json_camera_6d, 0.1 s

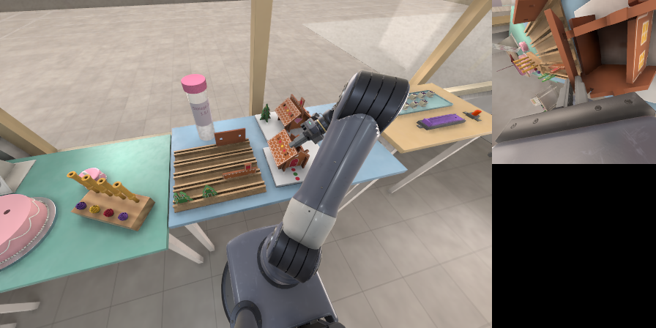R 203 -81 710, -73 53 44, 65 34 68, 8. Base. Head -14 53. Camera 668, 0 -60 -80
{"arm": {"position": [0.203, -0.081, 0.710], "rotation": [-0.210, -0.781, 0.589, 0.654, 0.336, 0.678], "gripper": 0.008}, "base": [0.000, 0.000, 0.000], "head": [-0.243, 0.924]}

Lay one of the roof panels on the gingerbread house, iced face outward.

{"arm": {"position": [0.206, -0.079, 0.714], "rotation": [-0.210, -0.779, 0.590, 0.654, 0.337, 0.677], "gripper": 0.005}, "base": [0.000, 0.000, 0.000], "head": [-0.242, 0.924]}
